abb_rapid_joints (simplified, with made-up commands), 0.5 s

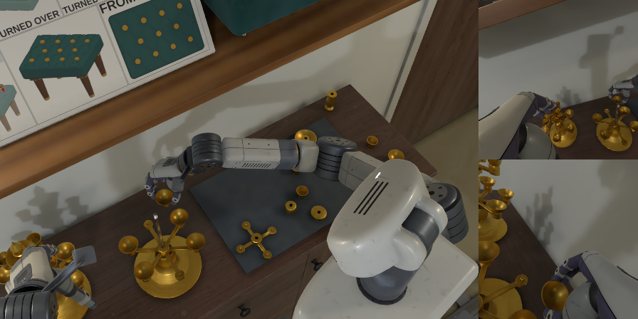R joints 56 14 -58 87 41 -71 41, 604 53 167, -9 20 -98, 93 37 -1, 36, tips 14 20 124, 24 72 125, 7 72 125, -10 43 56, -22 42 51. L joints 85 84 -34 113 105 -95 41, 400 361 521, 0 -34 -94, -100 0 0, 96, tips 15 12 123, 21 -106 124, 4 -106 125, -13 -107 122, -28 -104 102. Torso joints 750. Base. Camera -28 391 1351, 41 -39 -83, -68 -73 1
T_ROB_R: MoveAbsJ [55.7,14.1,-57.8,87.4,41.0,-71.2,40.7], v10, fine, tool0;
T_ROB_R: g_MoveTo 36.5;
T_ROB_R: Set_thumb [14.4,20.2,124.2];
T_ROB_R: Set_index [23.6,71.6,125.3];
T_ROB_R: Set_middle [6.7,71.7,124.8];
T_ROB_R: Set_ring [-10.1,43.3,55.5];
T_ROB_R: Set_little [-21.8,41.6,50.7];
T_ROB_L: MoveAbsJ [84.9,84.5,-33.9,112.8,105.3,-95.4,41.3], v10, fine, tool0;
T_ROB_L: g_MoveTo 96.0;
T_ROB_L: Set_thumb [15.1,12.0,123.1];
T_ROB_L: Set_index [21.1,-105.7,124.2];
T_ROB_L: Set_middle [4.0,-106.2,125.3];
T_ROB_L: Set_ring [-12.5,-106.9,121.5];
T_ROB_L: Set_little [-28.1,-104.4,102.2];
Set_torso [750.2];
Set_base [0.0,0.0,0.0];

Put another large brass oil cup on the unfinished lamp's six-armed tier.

T_ROB_R: MoveAbsJ [58.4,7.3,-59.3,77.4,45.6,-66.7,31.4], v150, fine, tool0;
T_ROB_R: g_MoveTo 21.7;
T_ROB_R: Set_thumb [16.0,30.7,122.6];
T_ROB_R: Set_index [23.2,65.5,124.2];
T_ROB_R: Set_middle [6.7,66.6,123.2];
T_ROB_R: Set_ring [-10.4,42.7,55.6];
T_ROB_R: Set_little [-21.3,41.2,51.6];
T_ROB_L: MoveAbsJ [84.9,84.4,-33.9,112.7,105.3,-95.5,41.3], v10, fine, tool0;
Set_base [0.0,0.1,0.0];
